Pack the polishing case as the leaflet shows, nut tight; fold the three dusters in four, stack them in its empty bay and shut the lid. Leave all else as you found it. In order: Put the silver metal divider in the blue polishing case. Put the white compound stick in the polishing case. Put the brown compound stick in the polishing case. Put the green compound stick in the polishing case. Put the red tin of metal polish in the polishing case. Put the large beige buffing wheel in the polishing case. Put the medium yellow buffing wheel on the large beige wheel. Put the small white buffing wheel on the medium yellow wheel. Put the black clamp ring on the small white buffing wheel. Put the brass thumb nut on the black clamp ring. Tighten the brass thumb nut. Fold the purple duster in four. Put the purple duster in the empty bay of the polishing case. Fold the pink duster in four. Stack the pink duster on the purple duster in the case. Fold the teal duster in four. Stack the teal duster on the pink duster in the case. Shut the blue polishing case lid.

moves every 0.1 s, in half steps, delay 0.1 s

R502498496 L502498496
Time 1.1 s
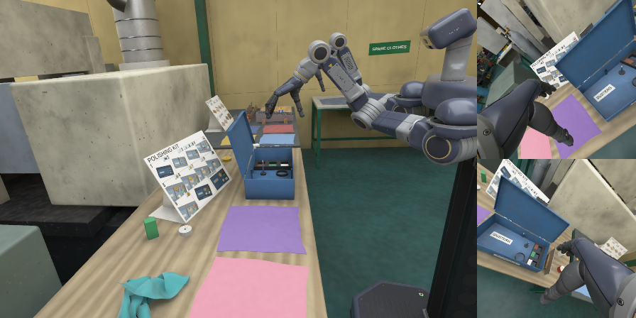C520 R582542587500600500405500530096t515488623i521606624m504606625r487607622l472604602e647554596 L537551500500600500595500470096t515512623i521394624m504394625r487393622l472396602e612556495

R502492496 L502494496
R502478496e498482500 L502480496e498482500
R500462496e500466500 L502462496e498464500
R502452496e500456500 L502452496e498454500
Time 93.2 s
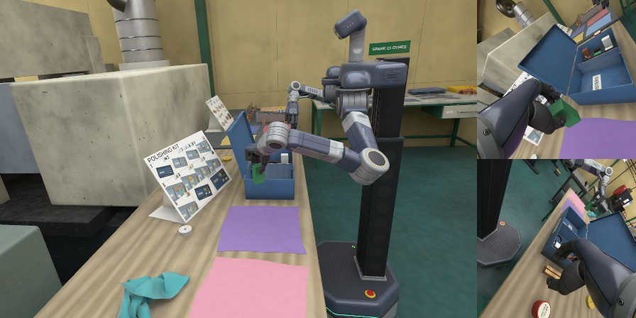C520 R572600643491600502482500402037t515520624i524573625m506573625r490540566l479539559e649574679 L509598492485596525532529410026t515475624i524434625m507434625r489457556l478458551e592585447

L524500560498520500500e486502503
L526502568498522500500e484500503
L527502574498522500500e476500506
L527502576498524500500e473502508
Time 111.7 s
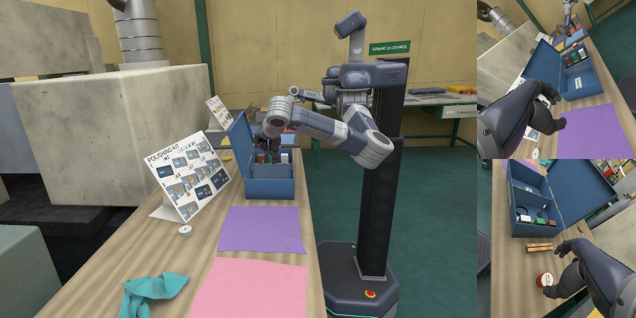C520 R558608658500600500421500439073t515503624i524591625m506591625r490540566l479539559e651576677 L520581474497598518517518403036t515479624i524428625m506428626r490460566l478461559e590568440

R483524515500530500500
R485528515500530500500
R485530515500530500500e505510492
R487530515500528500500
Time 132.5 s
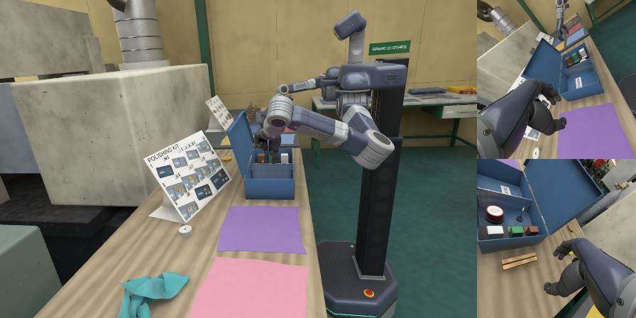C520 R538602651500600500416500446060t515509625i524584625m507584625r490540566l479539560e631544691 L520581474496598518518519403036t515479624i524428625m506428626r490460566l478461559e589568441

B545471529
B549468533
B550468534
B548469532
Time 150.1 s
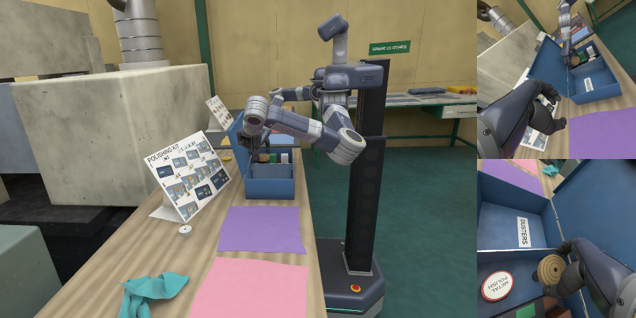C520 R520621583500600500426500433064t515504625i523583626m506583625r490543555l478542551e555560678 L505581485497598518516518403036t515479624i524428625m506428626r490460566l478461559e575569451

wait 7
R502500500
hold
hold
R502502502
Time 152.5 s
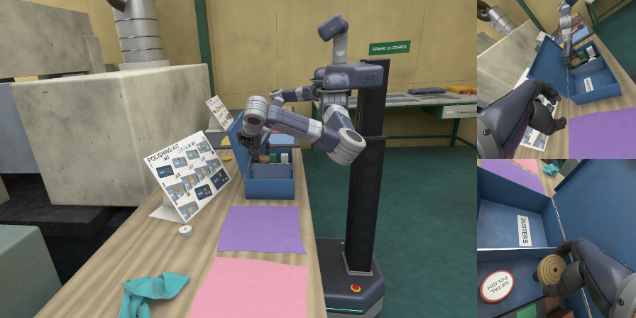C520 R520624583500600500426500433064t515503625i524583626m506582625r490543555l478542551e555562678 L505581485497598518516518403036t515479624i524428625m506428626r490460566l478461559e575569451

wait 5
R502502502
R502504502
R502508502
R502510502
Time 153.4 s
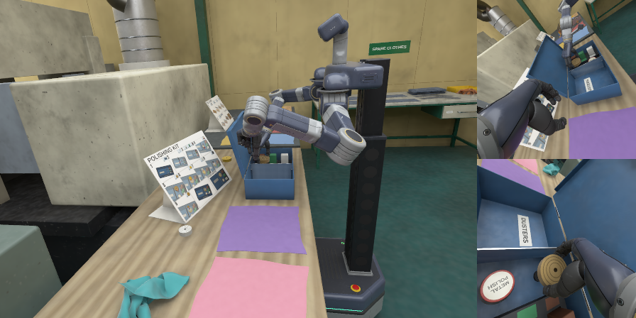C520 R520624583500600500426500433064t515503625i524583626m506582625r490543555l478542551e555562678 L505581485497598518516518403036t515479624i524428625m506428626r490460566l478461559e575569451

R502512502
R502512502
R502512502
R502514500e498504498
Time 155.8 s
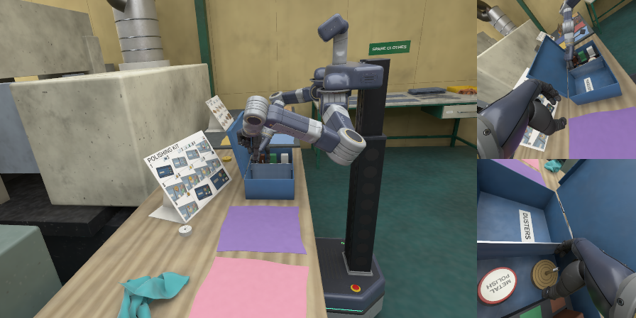C520 R520631583500600500426500433080t515499625i524593626m506593625r490541560l478540555e556566678 L505581485497598518516518403036t515479624i524428625m506428626r490460566l478461559e575569451

Rr500499505l500500502
Rl500500502
hold
hold
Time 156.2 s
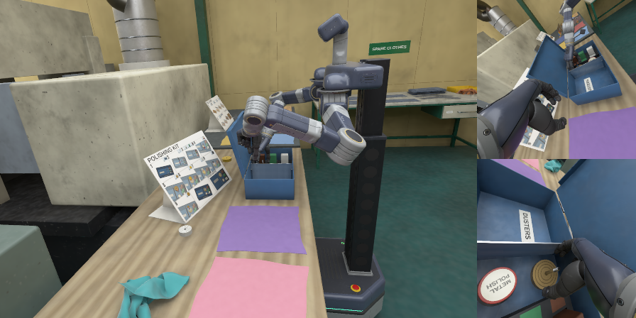C520 R520631583500600500426500433079t515500625i524593626m507594625r490540566l479539559e556566678 L505581485497598518516518403036t515479624i524428625m506428626r490460566l478461559e575569451

R502488502
R504474502
R504462502500502500500
R504456502
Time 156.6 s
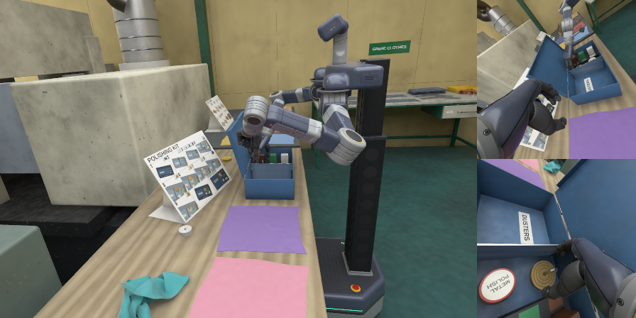C520 R520627584500600500426500433079t515500625i524593626m507594625r490540566l479539560e556565678 L505581485497598518516518403036t515479624i524428625m506428626r490460566l478461559e575569451

R509452509500500498500e499460508
R517450521500498498500
R528456538500496500500
R537466552
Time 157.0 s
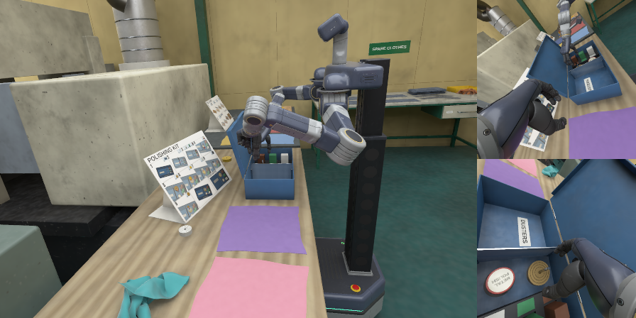C520 R522617586500600500426500432079t515500625i524593626m506594625r490540566l479539560e557557680 L505581485497598518516518403036t515479624i524428625m506428626r490460566l478461559e575569451

R540474563500496500500
R538482567500496500500e577466551
R532488570
R527494574500498498500
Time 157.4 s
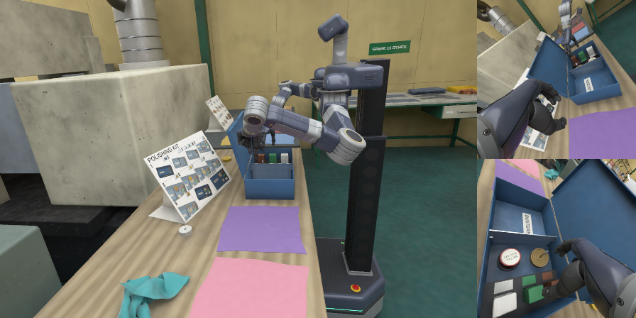C520 R530612600500600500428500431079t515500625i524593626m506594625r490540566l479539560e571551691 L505581486497598518516518403036t515479624i524428625m506428626r490460566l478461559e575569451

R525496576
R523498578e599474526
R517498577e593478518
R511500577500502500500e589488512
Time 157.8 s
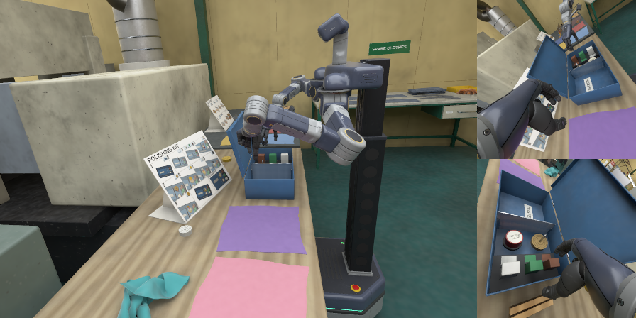C520 R535611617501600500428500430079t515500625i524593626m506594625r490540566l479539560e593545699 L505581486497598518516518403036t515479624i524428625m506428626r490460566l478461559e575569451

R505502578500504500500e582500505
R499502580500506500500e572504501
R495502578500506500500
R491504576502506500500
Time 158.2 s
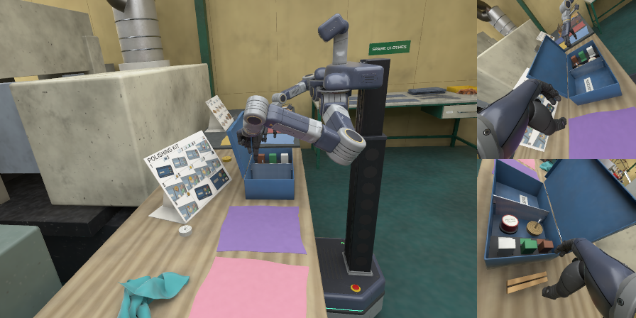C520 R535611634500600499426500433079t515500625i524593626m506594625r490540566l479539560e611544700 L505581486497598518516518403036t515479624i524428625m506428626r490460566l478461559e575569451

R482506567502506500500
R470510556500508500500
R455514543500508500500e472512502
R442516530502508500500e450506505
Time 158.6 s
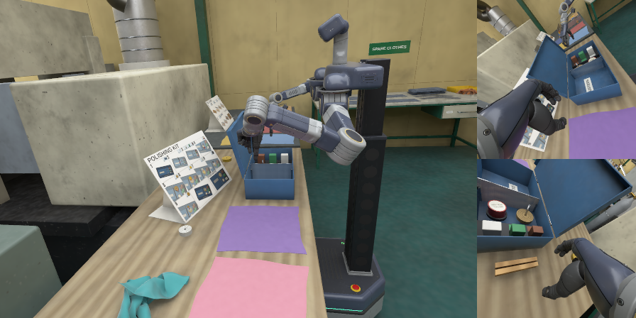C520 R530613647500600499422500437079t515500625i524593626m506594625r490540566l479539560e617549700 L505581486497598518516518403036t515479624i524428625m506428626r490460566l478461559e575569451

R432518522502508500500e436506504
R429520517500508500500e436514500 Le498498500
R429520515500508500500e436516498
R429520515500508502500e436516494
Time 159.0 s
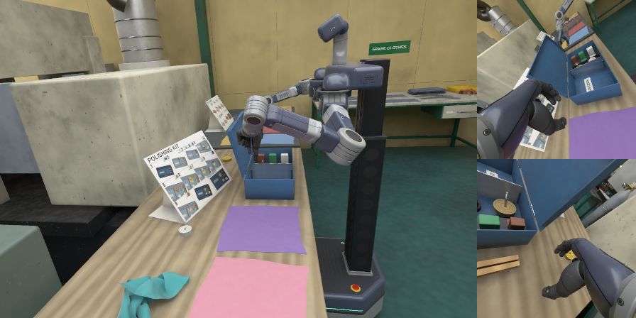C520 R514618652501600500419501442079t515500625i524593626m506594625r490540566l479539560e605551701 L505581486497598518516518403036t515479624i524428625m506428626r490460566l478461559e575569451

R429520511500508502500
R429522507502506502500
R428524501502506502500
R428524495500506502500e433518480
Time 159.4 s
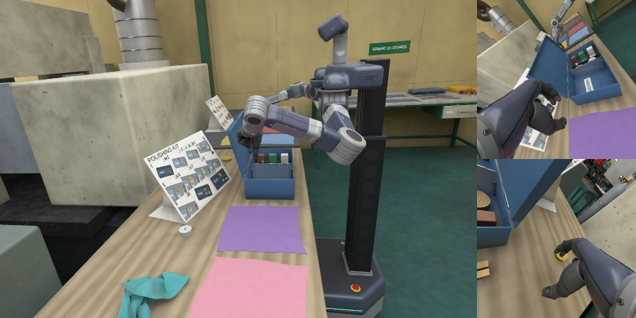C520 R498623654501600500416501446079t515500625i524593626m506594625r490540566l479539560e591555699 L505581486497598518516518403036t515479624i524428625m506428626r490460566l478461559e575568451

R430524492500504500500e433516476
R431526490500504500500e436518472
R435526490500504502500
R441524490502504502500
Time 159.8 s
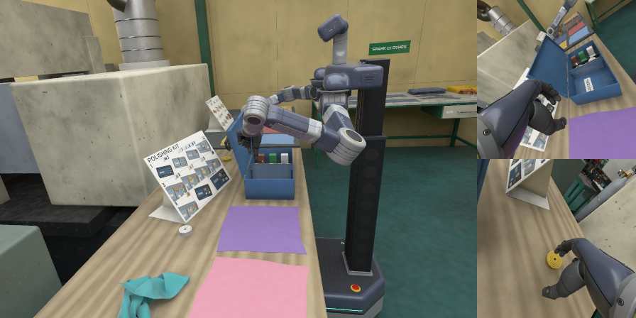C520 R482629652501600499414501449079t515500625i524593626m506594625r490540566l479539560e576559693 L505581486497598518516518403036t515479624i524428625m506428626r490460566l478461559e575569451

R452522491
R462522492
R470520492
R478516493
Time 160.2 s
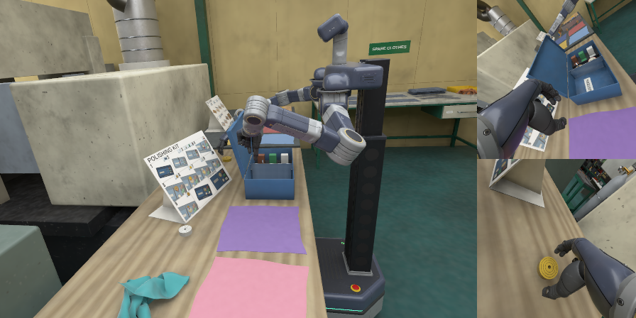C520 R472634650501600500414501450079t515500625i524593626m506594625r490540566l479539560e566564687 L505581486497598518516518403036t515479624i524428625m506428626r490460566l478461559e575569451

hold
hold
R502498500
hold
hold
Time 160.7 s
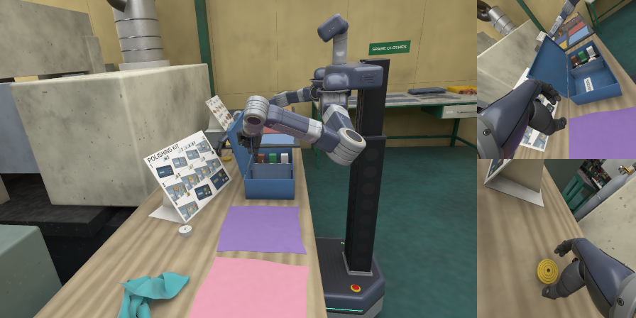C520 R470636649501600500414501450079t515500625i524593626m506594625r490540566l479539560e564566684 L505581486497598518516518403036t515479624i524428625m506428626r490460566l478461559e576569451

hold
R502504500
R502510500
R502518500
R500522500e495510492
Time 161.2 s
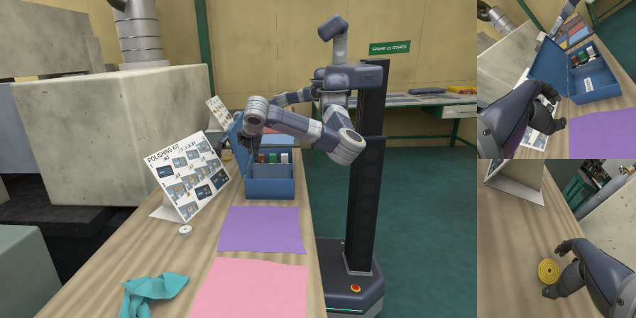C520 R470638649501600500414501450079t515500625i524593626m506594625r490540566l479539560e563567684 L505581486497598518516518403036t515479624i524428625m506428626r490460566l478461559e575569451

R500524500e495510492
R500522500e497514492
R502520500e497514492
R500514500498500502500e498510494
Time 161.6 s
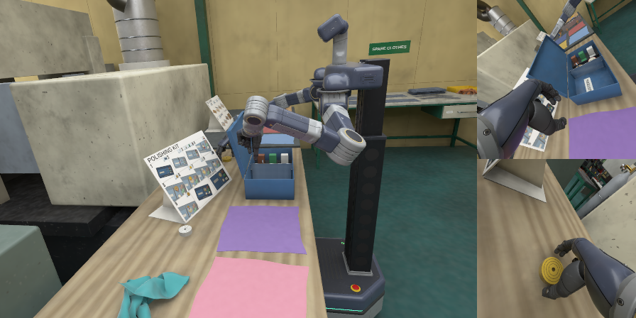C520 R469643649500600500413501450079t515500625i524593626m506594625r490540566l479539560e563569683 L505581486497598518516518403036t515479624i524428625m506428626r490460566l478461559e575569451

Re498506496
hold
hold
Rt500504500i500496500m500495500
hold
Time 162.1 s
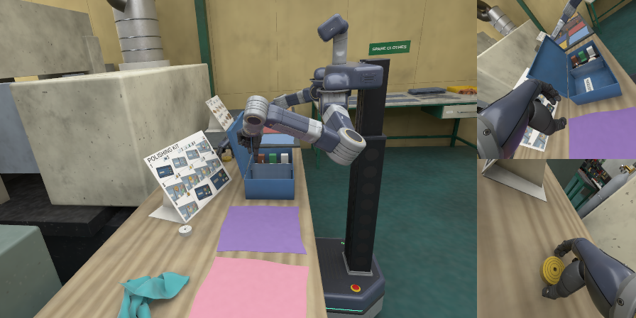C520 R469644649500600499413499450079t515500625i524593626m506594625r490540566l479539560e563571682 L505581486497598518516518403036t515479624i524428625m506428626r490460566l478461559e576569451

Rt500504500i500496500m500495500
Rt500504500i500496500m500495500
Rt500504500i500496500m500495500
Rt500504500i500496500m500495500
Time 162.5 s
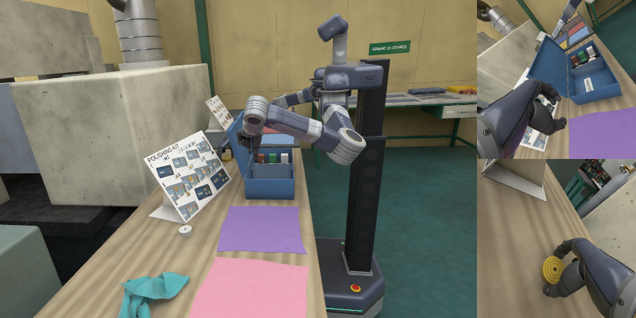C520 R469644649500600499413499450068t515505625i524588626m506587625r490540566l479539560e563571682 L505581486497598518516518403036t515479624i524428625m506428626r490460566l478461559e576569451

Rt500504500i500496500m500495500
Rt500504500i500496500m500495500
Rt500504500i500496500m500495500
Rt500504500i500495500m500495500
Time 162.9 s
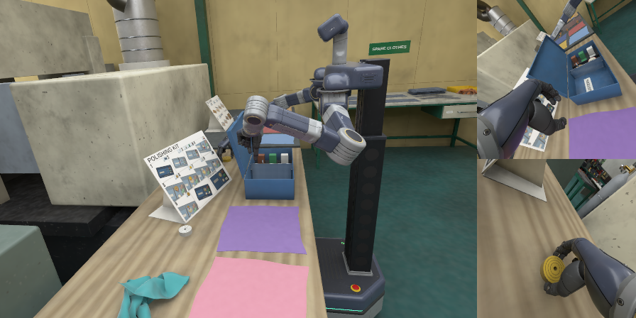C520 R469644649500600499413499450057t515510625i524582626m506581625r490540566l479539560e563570682 L505581486497598518516518403036t515479624i524428625m506428626r490460566l478461559e576569451

Rt500499500i500495500m500501500
Ri500495500m500501500
Rt500503500i500499500m500498500
Rt501512499i499497499m500494499r500501498l500500498
Rt501519498i499494499m500491498r500500497l501500497
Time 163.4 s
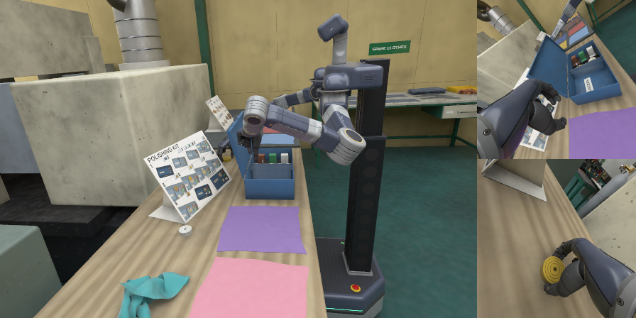C520 R469644649500600499413499450056t515509625i524579626m506580625r490540566l479539559e563570682 L505581486497598518516518403036t515479624i524428625m506428626r490460566l478461559e576569451

Rt501519498i499492499m500492498
Rt501519498i499490499m500490498r500500497l501501497
Rr500500497
Rl500500498
Rr500500497l500500498
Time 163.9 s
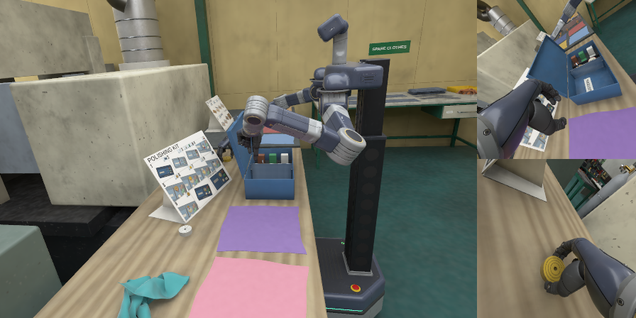C520 R469644649500600499413499450053t515511624i524578625m506579625r491540562l479540555e563570682 L505581486497598518516518403036t515479624i524428625m506428626r490460566l478461559e576569451

hold
R504494500r499500497l500501498
R504488500
R502478500502500500500
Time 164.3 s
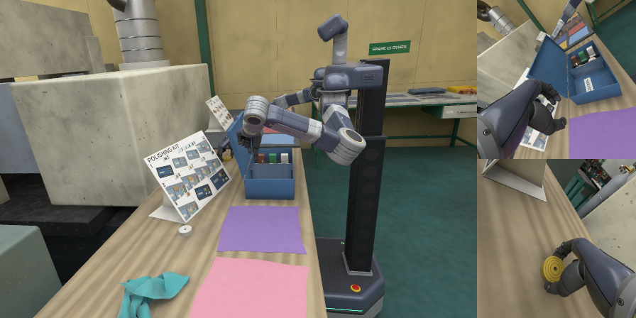C520 R469644649500600499413499450053t515511624i524578625m506579625r490540559l479540553e563570682 L505581486497598518516518403036t515479624i524428625m506428626r490460566l478461559e576569451

R502472500t500519498r500501498l500501498
R504472500
R502474502
R502482500t501519498r500502499
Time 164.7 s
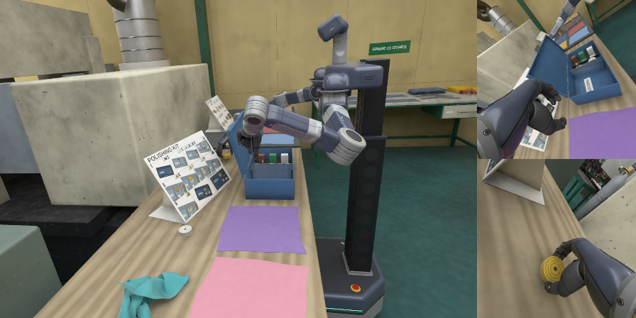C520 R469638649500600500413500450052t515511624i524578625m506579625r490541557l478541551e563567683 L505581486497598518516518403036t515479624i524428625m506428626r490460566l478461559e576569451

hold
hold
hold
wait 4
R510490505
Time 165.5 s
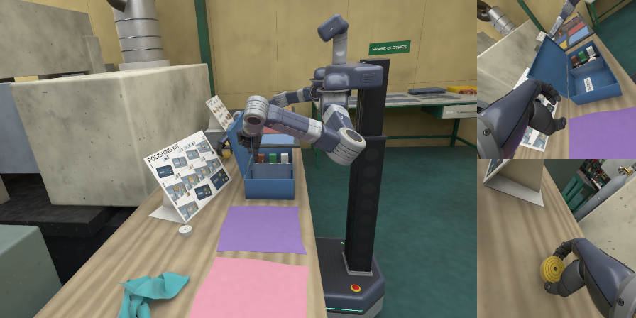C520 R469637649500600500413500450052t515511624i524578625m506579625r490542556l478541551e563566684 L505581486497598518516518403036t515479624i524428625m506428626r490460566l478461559e576569451

R517480509
R523470512
R529466514
R541464515500498500500e532472526
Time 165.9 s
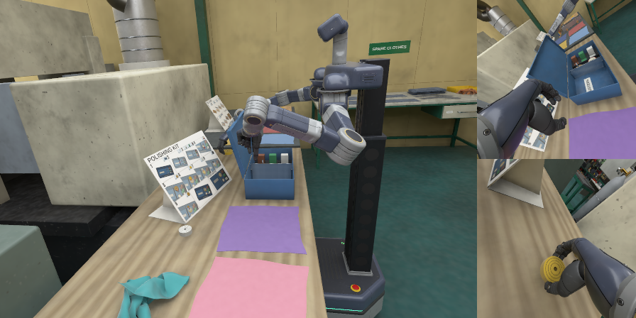C520 R473632651500600500413500450052t515511624i524578625m506579625r490542556l478541551e566564687 L505581486497598518516518403036t515479624i524428625m506428626r490460566l478461559e576569451

R553466511
R563468510500496498500
R572470509
R576470507500496500500e564476528
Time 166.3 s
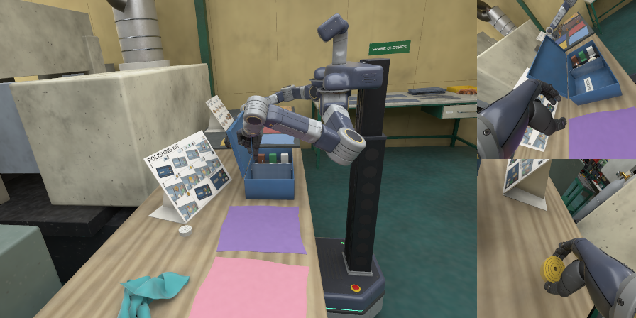C520 R484625653500600501415500448052t515511624i524578625m506579625r490542556l478541551e576558693 L505581486497598518516518403036t515479624i524428625m506428626r490460566l478461559e575569451

R576472505498494500500e565476524
R576474503498494498500
R576476499500494498500
R577478493500494500500
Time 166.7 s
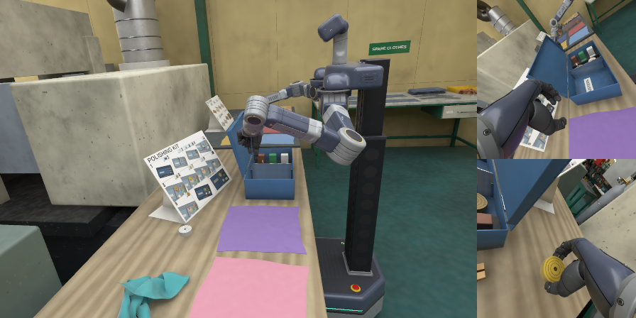C520 R501619654500600500416500445052t515511624i524578625m506579625r490542556l478541551e590553698 L505581486497598518516518403036t515479624i524428625m506428626r490460566l478461559e575569451

R577480487500492500500e560484508
R577482485500492498500t502519498e560482506
R575482485500492498500e558486504
R573484483498492498500e560486500
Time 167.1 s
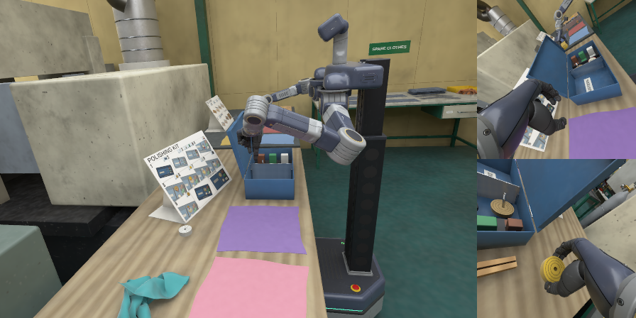C520 R517615651500600501420500441052t515511624i524578625m506579625r490542556l478541551e605550700 L505581486497598518516518403036t515479624i524428625m506428626r490460566l478461559e575568451

R572484479498492500500
R560486468500492500500
R547490457500492498500
R532492444500492498500
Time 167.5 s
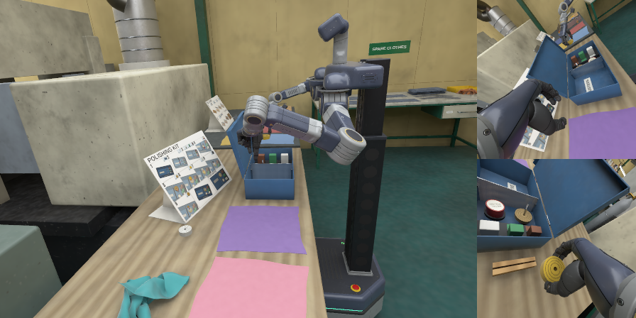C520 R531612645500600500423500436052t515511624i524578625m506579625r490542556l478541551e617547700 L506581486497598518516518403036t515479624i524428625m506428626r490460566l478461559e575568451

R520496431500492500500e466478502
R513498425500492500500
R509498422498494500500
R505498422498494500500
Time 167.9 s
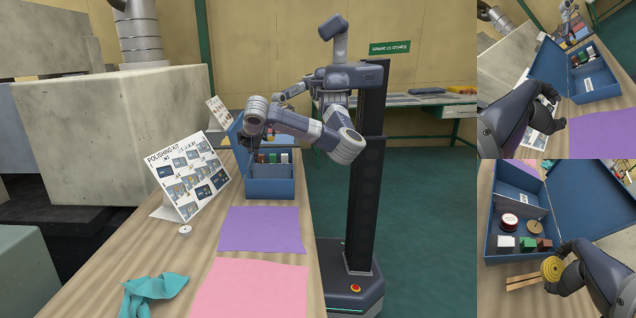C520 R535611630500600501427501432052t515511624i524578625m506579625r490542556l478541551e611543700 L505581486497598518516518403036t515479624i524428625m506428626r490460566l478461559e575568451

R499500422
R491502423500498500500e405502488
R485504425e401508482
R481506425e401520476
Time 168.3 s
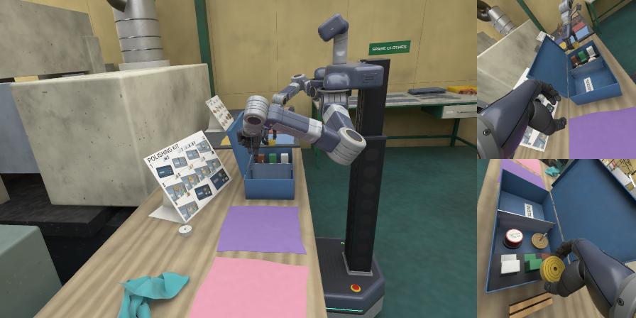C520 R534611613501600501429501430052t515511624i524578625m506579625r490542556l478541551e593544699 L505581486497598518516518403036t515479624i524428625m506428626r490460566l478461559e575568451

R479508426e404532466
R475510428500502500500e407532458 Le498504500
R470510430500504502500e413530452
R470514436498504502500e425528449
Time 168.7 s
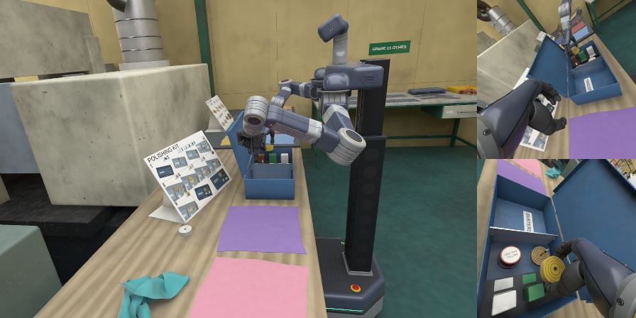C520 R528614597501600501428501430052t515511624i524578625m506579625r490542556l478541551e571549691 L505581486497598518516518403036t515479624i524428625m506428626r490460566l478461559e575569451

R471518446498504500500
R475518456500504500500
R480518467
R489520481500502502500
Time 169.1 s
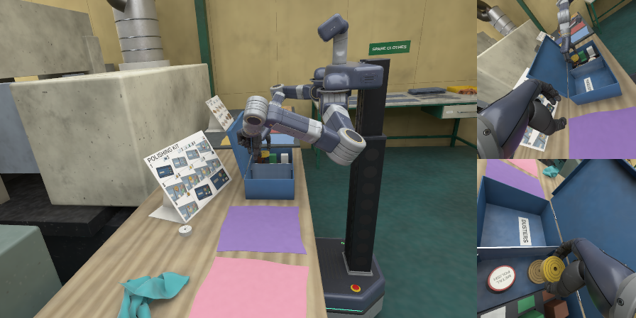C520 R522618585501600500426501432052t515511624i524578625m506579625r490542556l478541551e557555681 L505581485497598518516518403036t515479624i524428625m506428626r490460566l478461559e575569451

R498522494
R502512500
R502504502
hold
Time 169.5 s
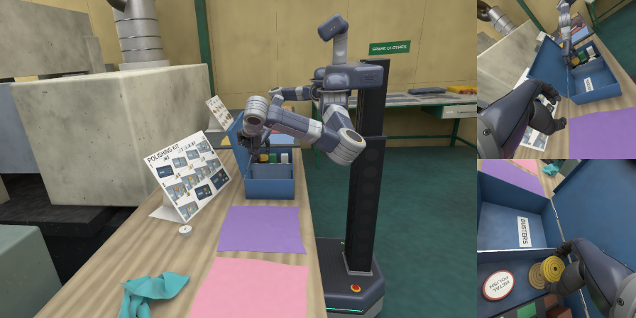C520 R520621584501600500426501433052t515511624i524578625m506579625r490542556l478541551e555559678 L505581486497598518516518403036t515479624i524428625m506428626r490460566l478461559e575569451

hold
hold
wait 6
R502500502
R502502502498500502500
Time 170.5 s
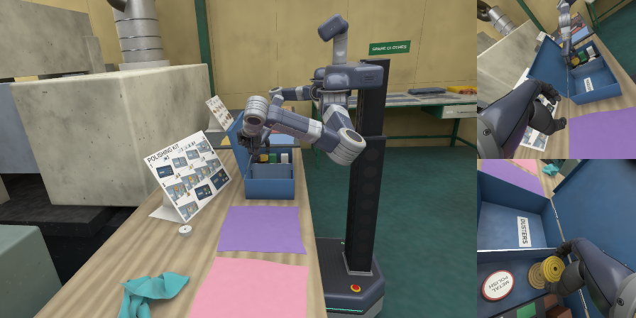C520 R520621584500600500426501433052t515511624i524578625m506579625r490542556l478541551e555559678 L505581485497598518516518403036t515479624i524428625m506428626r490460566l478461559e575569451

R504502502
R504502502
R502502502
R502504502
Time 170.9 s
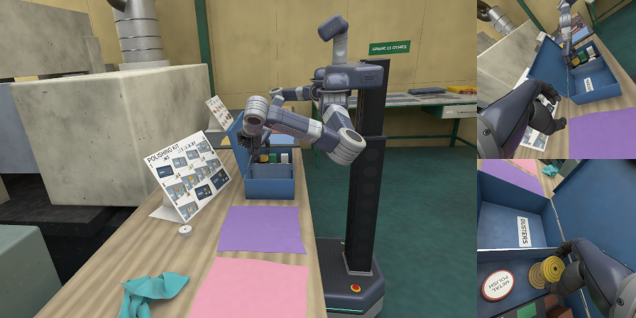C520 R520622584500600500426500433052t515511624i524578625m506579625r490542556l478541551e555560679 L505581486497598518516518403036t515479624i524428625m506428626r490460566l478461559e575569451

R502504500
R502504500
hold
R504502502
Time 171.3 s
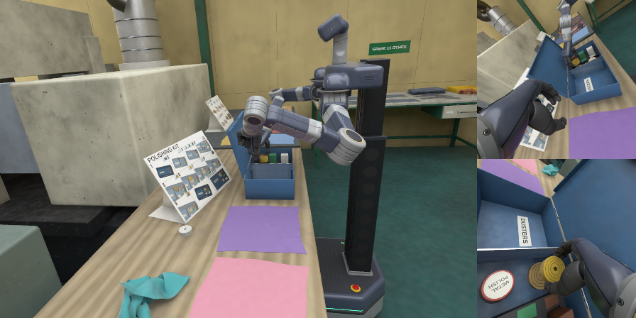C520 R520623584500600500426500433052t515511624i524578625m506579625r490542556l478541551e555560679 L505581485497598518516518403036t515479624i524428625m506428626r490460566l478461559e575569451

R504502502
R502502502
hold
hold
